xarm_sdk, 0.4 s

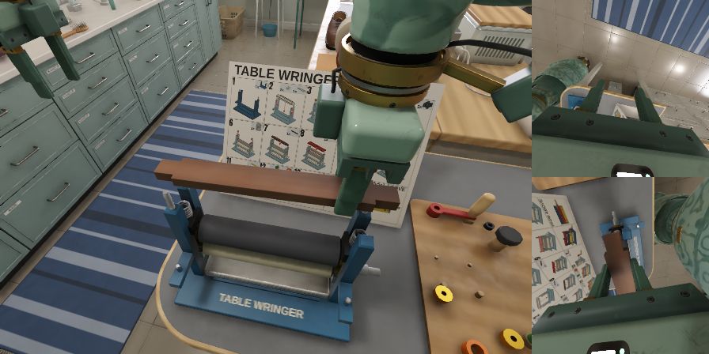R 376 -21 278, 0 -1 -100, -100 -6 0, 35. L 496 464 286, -1 1 -100, 100 5 0, 54. Base. Head 14 47. Camera 176 20 496, 66 16 -73, 24 -97 0
right.set_servo_cartesian([376.0, -21.0, 278.2, 179.8, -0.4, -86.8])
right.set_gripper_position(272)
left.set_servo_cartesian([496.4, 463.8, 286.1, -179.7, -0.5, 92.9])
left.set_gripper_position(415)
base.move(0.0, 0.0, 0.0)
head.move(14.0, 47.0)

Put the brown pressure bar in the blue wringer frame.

right.set_servo_cartesian([375.4, -20.6, 274.3, 179.6, 0.3, -87.2])
right.set_gripper_position(194)
left.set_servo_cartesian([496.3, 463.3, 286.4, -179.7, -0.5, 92.9])
base.move(0.0, -0.1, 0.0)
